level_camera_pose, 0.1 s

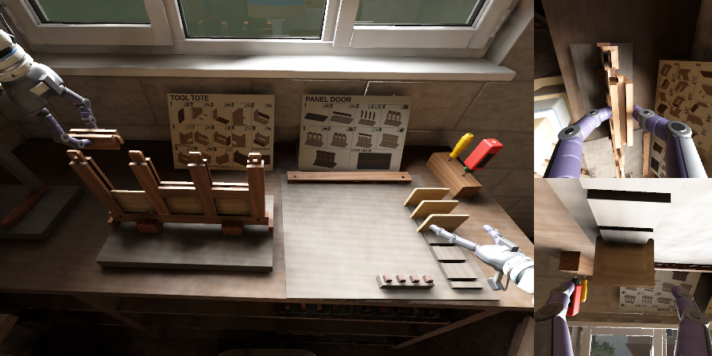R 544 552 336, 1 44 90, -100 0 1, 126, tips 0 -75 146, 0 74 147. L -383 282 404, 10 97 22, 3 -22 97, 19, tips 0 17 145, 0 -19 146. Base. Head 0 46. Camera 668, 0 72 69, 100 0 0
R636638334501544590400500501126t500500500i500500500 L404570351510597522503478597019t500500500i500500500 B500500500 E500500

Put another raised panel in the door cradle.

Ri500500499 L404571351510597521503479598005t500471484i500547469
